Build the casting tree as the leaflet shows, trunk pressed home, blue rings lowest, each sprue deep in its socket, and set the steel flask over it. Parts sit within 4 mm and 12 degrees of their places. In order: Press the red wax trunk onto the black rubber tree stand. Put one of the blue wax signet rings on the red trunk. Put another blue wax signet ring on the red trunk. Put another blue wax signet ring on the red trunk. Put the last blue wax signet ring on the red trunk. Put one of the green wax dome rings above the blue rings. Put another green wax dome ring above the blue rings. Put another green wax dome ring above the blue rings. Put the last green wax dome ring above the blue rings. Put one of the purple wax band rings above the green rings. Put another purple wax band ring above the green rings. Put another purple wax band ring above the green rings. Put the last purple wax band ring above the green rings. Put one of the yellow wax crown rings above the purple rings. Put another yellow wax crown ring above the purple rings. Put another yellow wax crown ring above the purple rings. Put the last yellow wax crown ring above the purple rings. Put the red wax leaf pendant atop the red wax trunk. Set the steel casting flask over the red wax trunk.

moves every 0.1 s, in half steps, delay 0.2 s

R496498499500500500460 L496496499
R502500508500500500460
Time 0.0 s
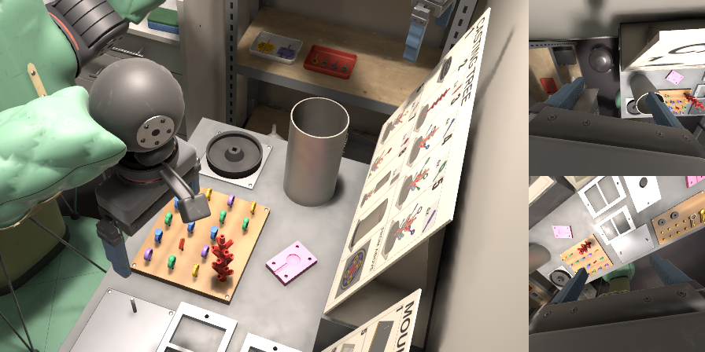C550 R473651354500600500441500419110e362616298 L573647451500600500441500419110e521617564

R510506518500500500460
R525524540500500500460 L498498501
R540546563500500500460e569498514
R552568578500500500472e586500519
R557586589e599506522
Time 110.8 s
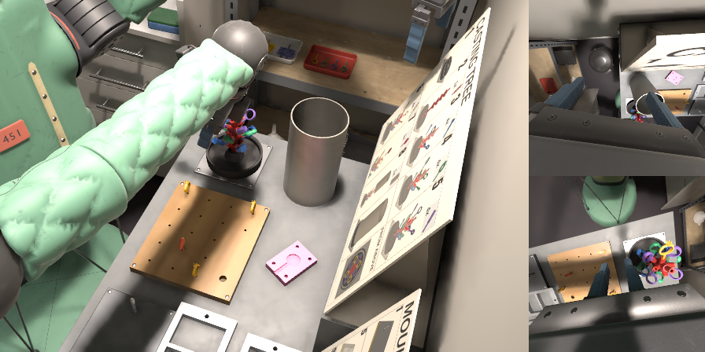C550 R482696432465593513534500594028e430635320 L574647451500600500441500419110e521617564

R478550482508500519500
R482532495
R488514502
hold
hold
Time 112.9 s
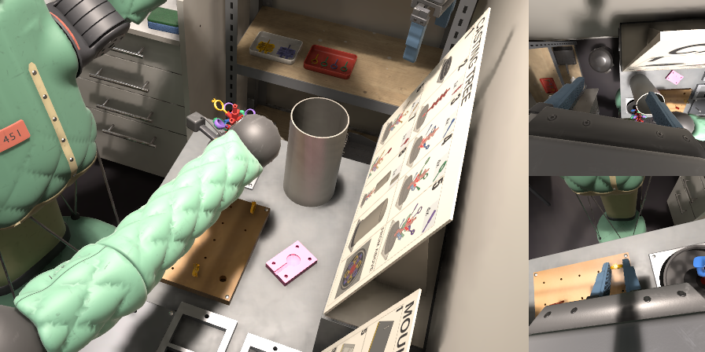C550 R473717427445581520534500594022e431650315 L573647451500600500441500419110e521617564

R503436510489512497500
R513418521473528494500
R523410533459546490500
R531404545450558486500e496348587
R533408553449564484500e490346604
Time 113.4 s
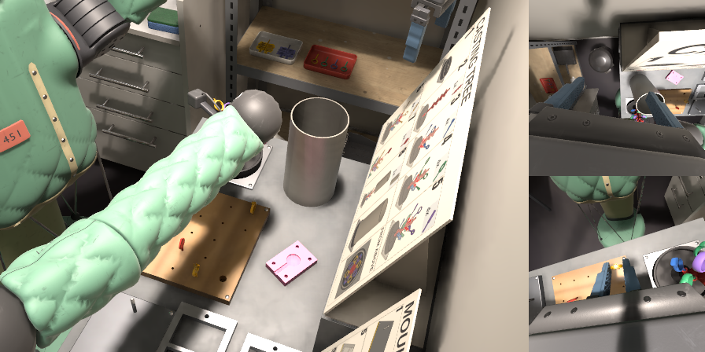C550 R475702430450585517548511587022e429631322 L573647451500600500441500419110e521617564

R539418559452568481500e488358615
R543426564456572478500e487368628
R549444569459572475500
R552464574461574470500
R550494572465574469500
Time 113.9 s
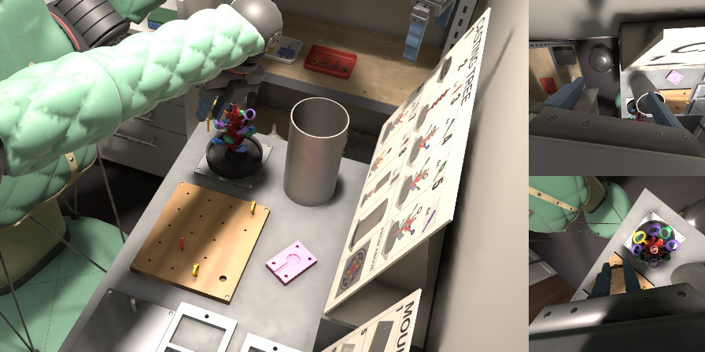C550 R485681445470596502590527535022e424592353 L573647451500600500441500419110e521617564

R547514569469574468500
R538532553479558473500
R528542535487542479500
R511538509494522487500
R498526492496510495500
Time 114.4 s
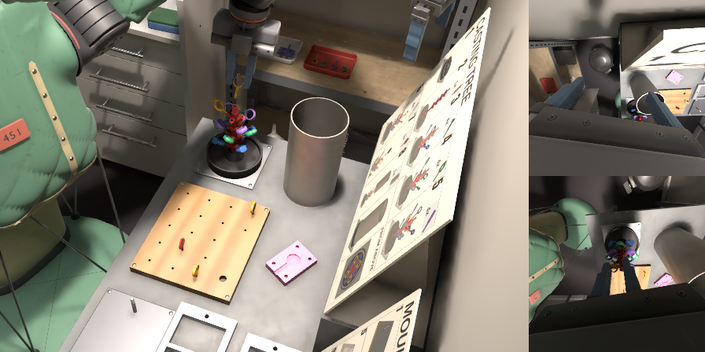C550 R498683462492599487596504472022e421575388 L573647452500600500441500419110e521616563

R493510490
hold
R496498501
hold
hold
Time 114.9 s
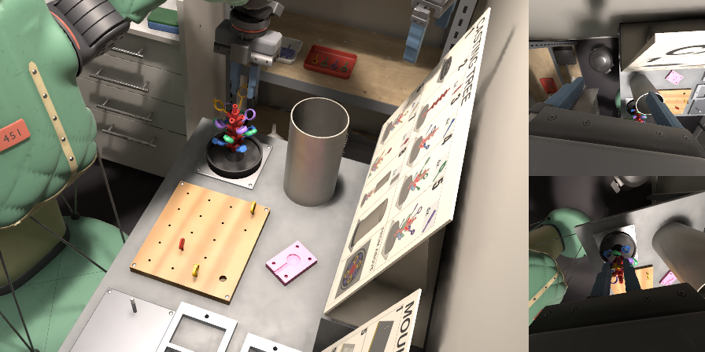C550 R498688462494599485594500465022e421575391 L573647451500600500441500419110e521616564

hold
R497498497
hold
hold
hold
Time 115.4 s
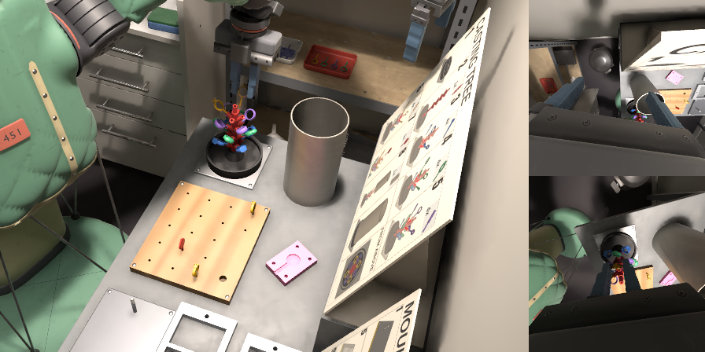C550 R498688462494599485594500465022e421575390 L573647451500600500441500419110e521616564

R496496499502498499500
R495496497504498499500
R494498495
R494502494503500501500
R494504494
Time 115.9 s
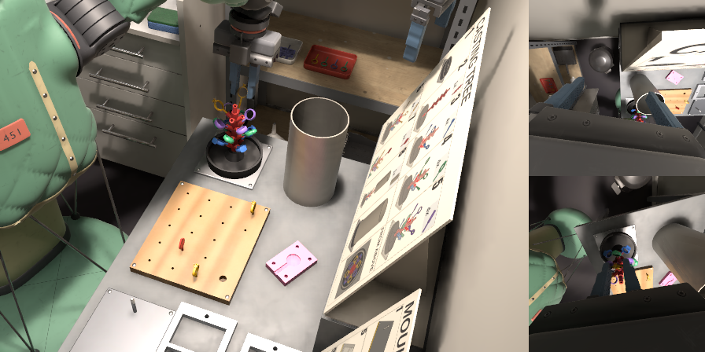C550 R498688461495599486594500466022e421575389 L573647451500600500441500419110e521616564

R493506492
R493506492
R496504493
R496500495
hold
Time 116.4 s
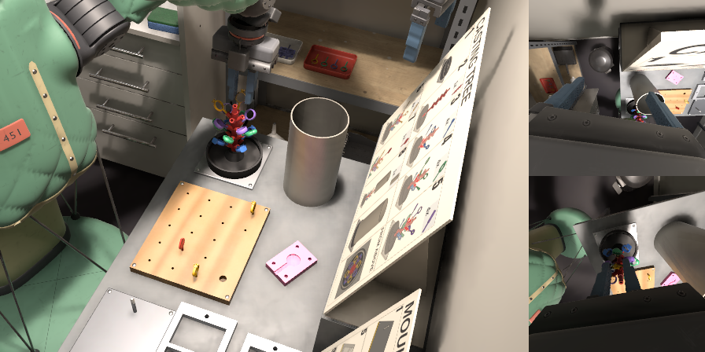C550 R497690459494599487594501466022e421576387 L573647451500600500441500419110e521616564

hold
hold
R498498501499500498506
hold
hold
hold
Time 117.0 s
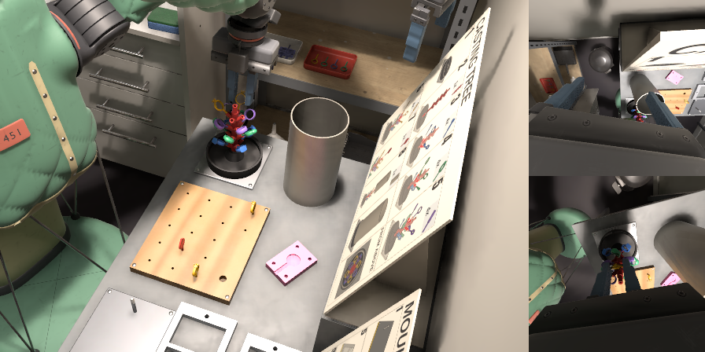C550 R497690459495599487594500466025e421575387 L573647451500600500441500419110e521616564

R497490499
R498476501
R497466497501498502500
R498464486501494504500
R496474461506482506500
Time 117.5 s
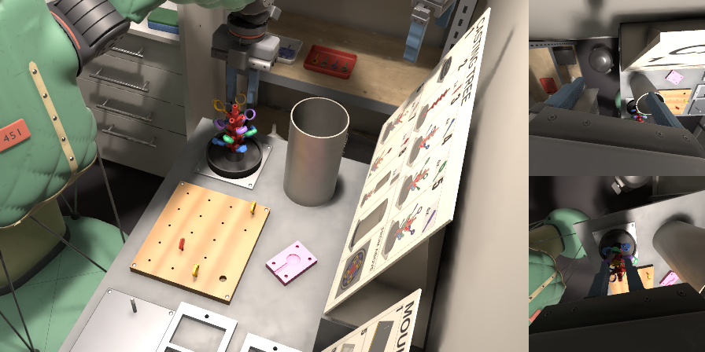C550 R497687459494599487594501467028e420575386 L573647451500600500441500419110e521616564

R493488431510466512500
R489500403516452518500
R486508389520440523500
R487514383524436522500
R486520381526434521500
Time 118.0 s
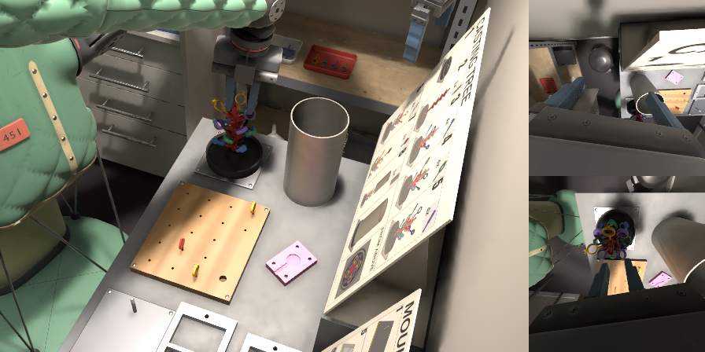C550 R496685437483598495598517506028e420585360 L573647451500600500441500419110e521616563

R485522383527434519500
R482524382531436518500
R480528383532438515500
R480532383534438515500
R479536385537438511500e480612408
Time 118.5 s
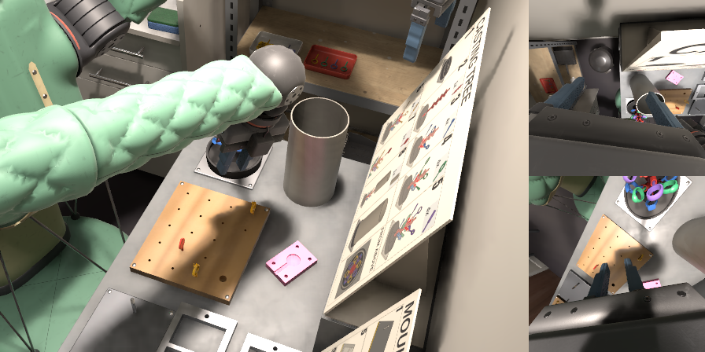C550 R493691410469595506578522558028e417612325 L573647451500600500441500419110e521617564

R476542390539438511500e476612417
R470548403536446508500e476604430
R467556422527460506500e476590444
R467554447518474503500e482566462
R474544479
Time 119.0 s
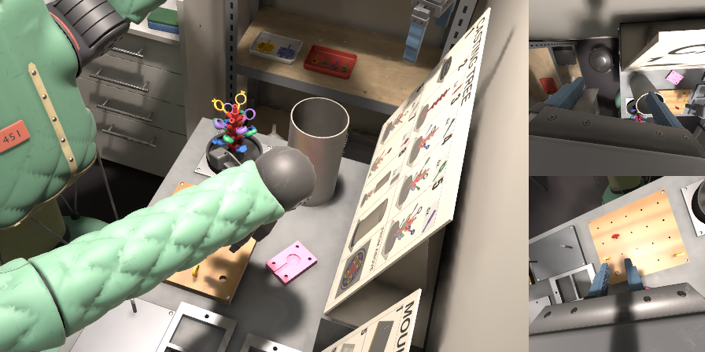C550 R487704383455588516539503592028e408637303 L573647451500600500441500419110e521617564

R482524497502496499500
hold
hold
hold
R498498501
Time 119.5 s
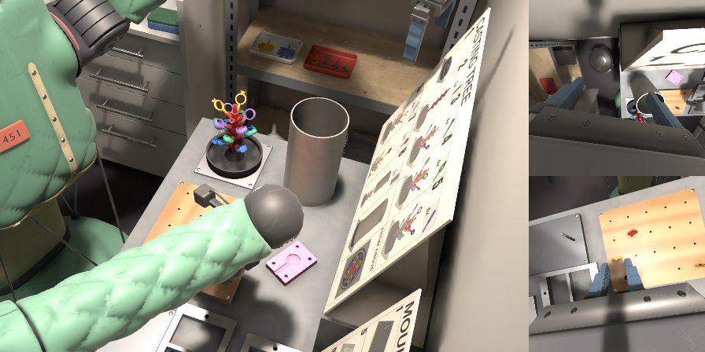C550 R483710380453587517534500594028e406642300 L573647451500600500441500419110e521617564

hold
hold
R499498503
hold
hold
hold
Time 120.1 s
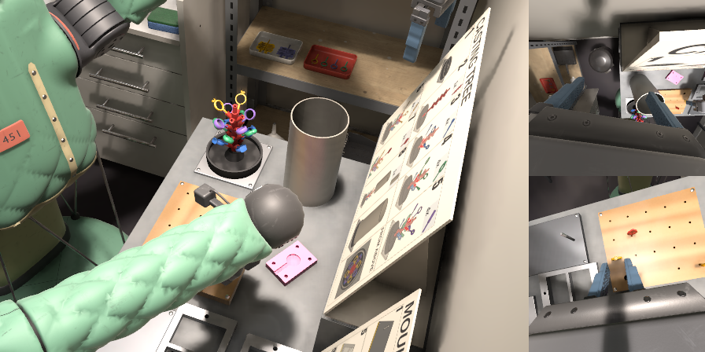C550 R484710381453587517534500594028e406642300 L573647451500600500441500419110e521617564

R492504500
R488512502
R482520503501502502500
R481526506
R483524505500500500500
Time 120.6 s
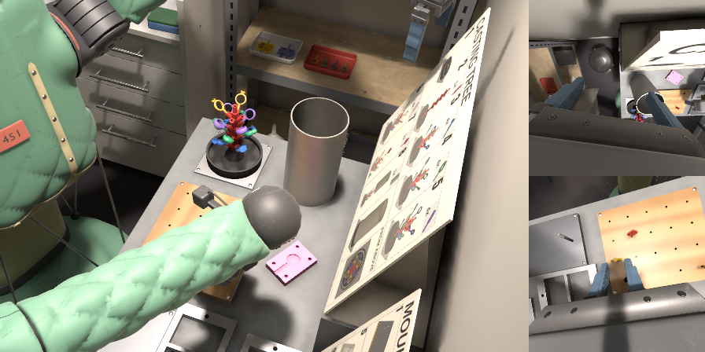C550 R482713381453587517534500594028e406643300 L573647451500600500441500419110e521617564

R487516504
R492506502
R496502501500500500493
hold
hold
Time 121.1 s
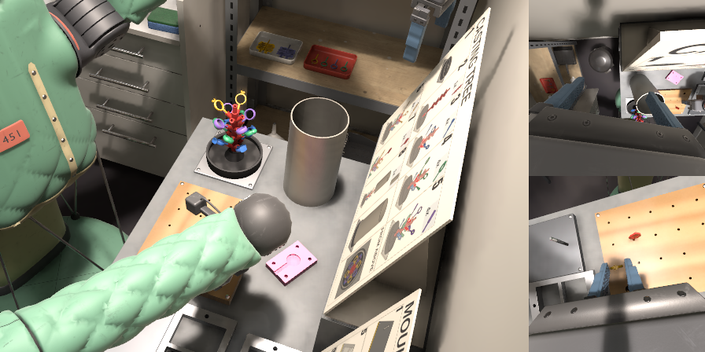C550 R480717382453587517534500594028e405645299 L573647451500600500441500419110e521617564

hold
R496494499
R496484499
R498472501
R499462511503494495500
R502454527509484489500
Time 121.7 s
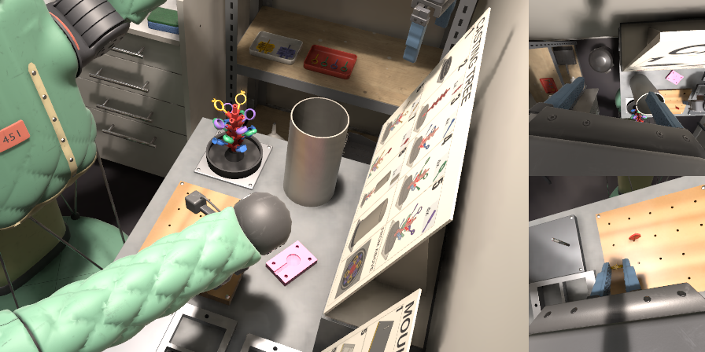C550 R480715382453586517534500594022e405644299 L573647451500600500441500419110e521617564

R507450548517468480500e515498508
R510450566524452469500e521508508
R512450580528440462500e526514509
R515450588529434458500e533520511
R516452591524432457500e540520515
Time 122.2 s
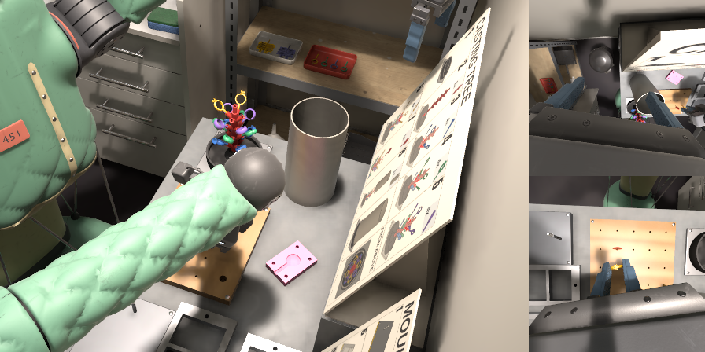C550 R482703396466592518500480598022e407643301 L573647451500600500441500419110e521617564

R515452596522428456500e546520519
R516456598517428455500e550516526
R516458598515430455500e553516530
R517462595509430455500
R516466593505432456500
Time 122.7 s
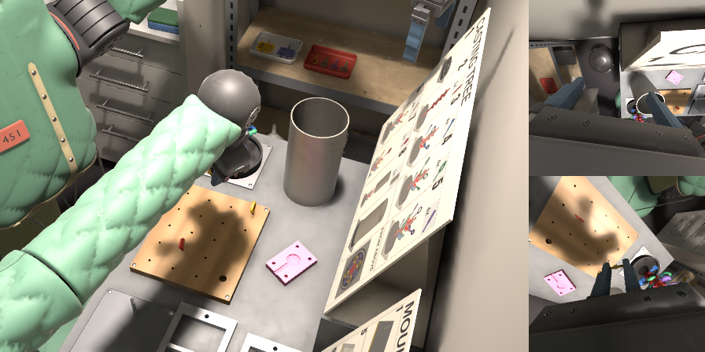C550 R487690423493597522429480568022e418645307 L573647451500600500441500419110e521617564

R516476591503442461500
R514486577502458472500
R510500558502476485500
R506508532
R502508514
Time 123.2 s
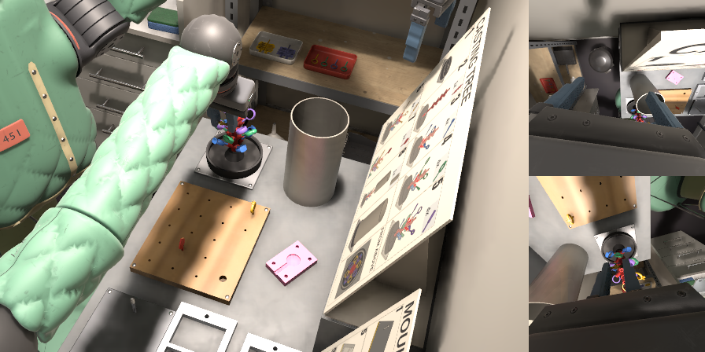C550 R491687441508597524406500535022e431646316 L573647451500600500441500419110e521617564

hold
hold
hold
hold
hold
hold
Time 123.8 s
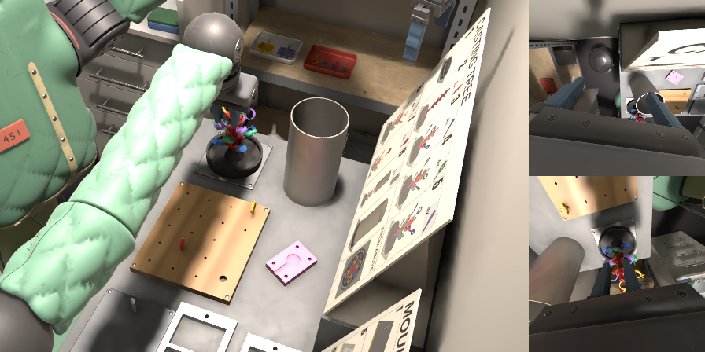C550 R492688443508597524406500535022e433647317 L573647451500600500441500419110e521617564

R495496497
hold
hold
R498498501
hold
hold
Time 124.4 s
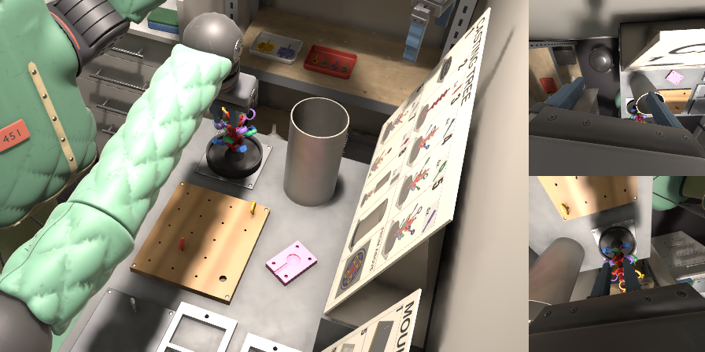C550 R492688443508597524406500535022e432647317 L573647451500600500441500419110e521617564

R498498501498498501500
R496498501499496503500
R497498503497494503500
R499500504
R500502506
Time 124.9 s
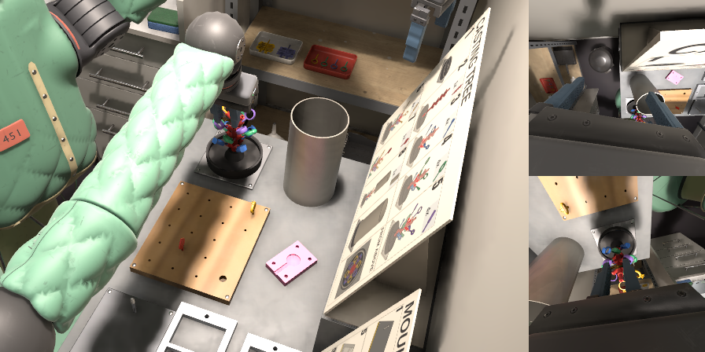C550 R492688443506597523405498532022e433647318 L573647451500600500441500419110e521617564

R500504506
R500506506
R500504506
R497504505e506504505
R497502503
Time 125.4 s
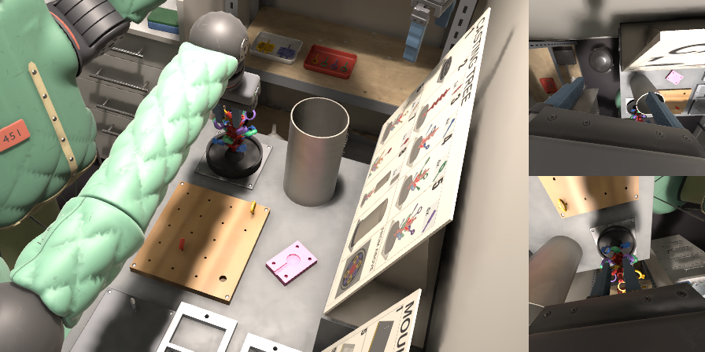C550 R492690445506597523405499532022e435647320 L573647451500600500441500419110e521617564

hold
hold
hold
hold
R498496501500500500506
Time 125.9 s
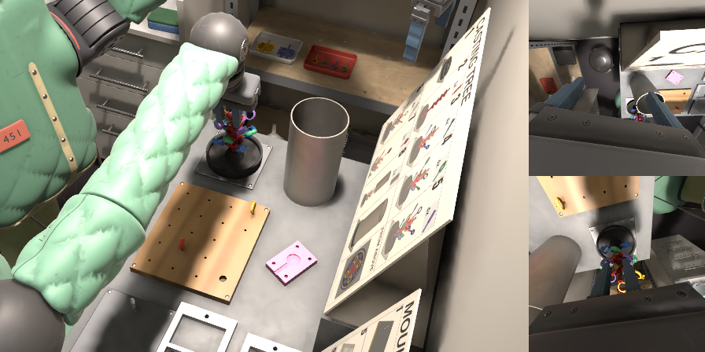C550 R492691445506597523405499532022e435647320 L573647451500600500441500419110e521617564

hold
hold
R497498499
R497496499
R496484495
R495468491499498498500
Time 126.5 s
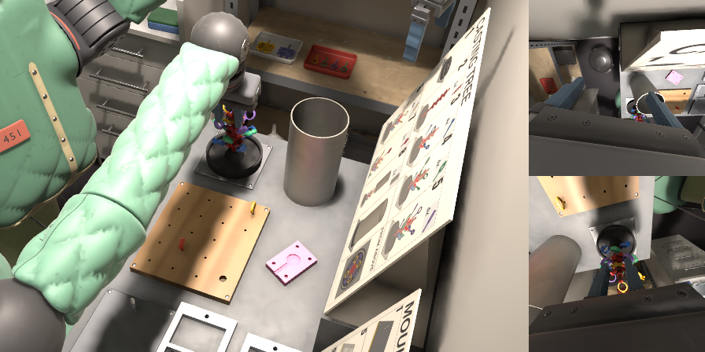C550 R493690445506597523405498532028e435646320 L573647451500600500441500419110e521617564

R496450480493484492500
R498440467486466483500
R503450455480446475500
R506468446472430469500
R509502441463422468500e480502481
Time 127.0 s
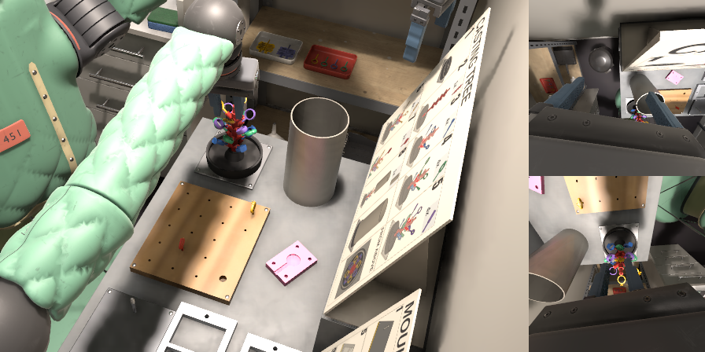C550 R493680439512598516401511509028e431642318 L573647451500600500441500419110e521617564

R511528440459420469500
R511552446456422474500
R511566455454426479500
R511574461450428482500
R510576464451430484500e495516491
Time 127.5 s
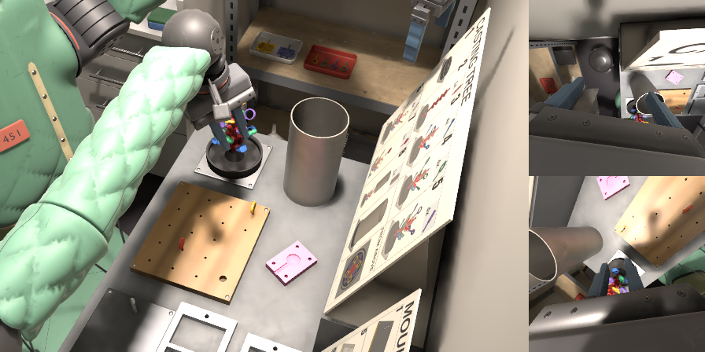C550 R497690424534594495430522432028e426644313 L573647451500600500441500419110e521617564

R511578467454438487500
R512572471462452491500
R512558479477472494500
R511536488491490499500
R505516496
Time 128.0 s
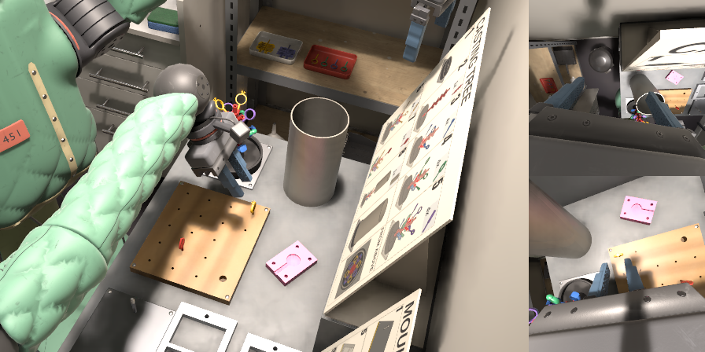C550 R500708417547587483465501406028e426648311 L573647451500600500441500419110e521617564

hold
hold
hold
R501504497
R505512496
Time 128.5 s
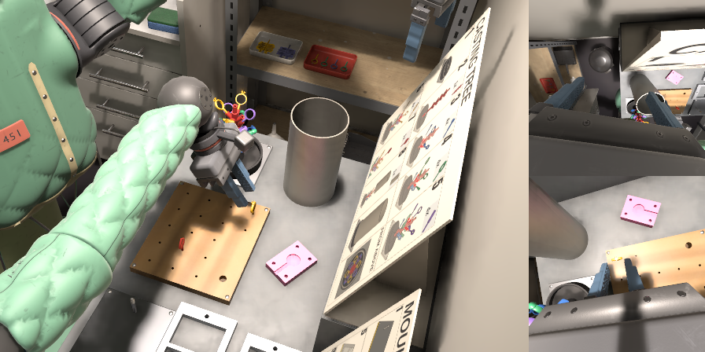C550 R501710417547587483466500406028e426649311 L573647451500600500441500419110e521617564

R511522496
R513526496499502498500
R511524495
R507516496
R503506497
